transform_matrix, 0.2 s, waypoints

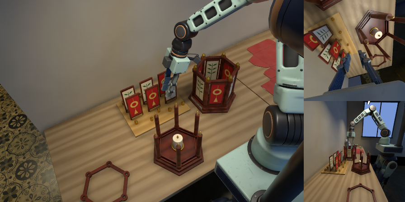R 481 116 260, 5 30 -95, -99 14 -1, 32. Base. Camera -135 446 984, 61 -25 -75, -48 -87 -10
matrix: -0.130 -0.990 0.051 0.481 -0.943 0.140 0.303 0.116 -0.307 -0.009 -0.952 0.260; gripper: 0.032
base: 0.000 0.000 0.000

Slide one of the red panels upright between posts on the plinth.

matrix: -0.092 -0.995 0.026 0.530 -0.977 0.095 0.188 0.124 -0.190 -0.008 -0.982 0.250
